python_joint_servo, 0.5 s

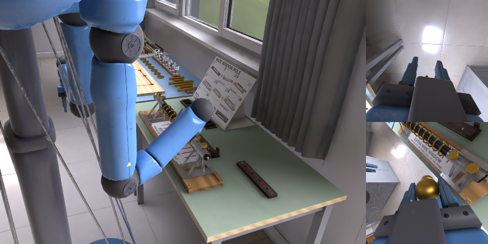R joints -15 -8 126 42 -96 -13, 371 11 213, 8 70 -71, 67 -56 -49, 51. L joints 90 3 108 0 -110 166, 78 578 112, 0 0 -100, -97 24 0, 42. Torso joints 696. Base. Camera -121 -874 781, 44 77 -46, 88 -47 4
right.servo_j([-0.254, -0.142, 2.194, 0.729, -1.678, -0.227])
right.gripper.move(0.051)
left.servo_j([1.576, 0.044, 1.879, 0.001, -1.924, 2.894])
left.gripper.move(0.042)
torso.move(0.696)
base.move(0.000, 0.000, 0.000)

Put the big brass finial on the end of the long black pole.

right.servo_j([-0.254, -0.142, 2.196, 0.729, -1.678, -0.227])
right.gripper.move(0.045)
base.move(-0.005, -0.014, -0.004)
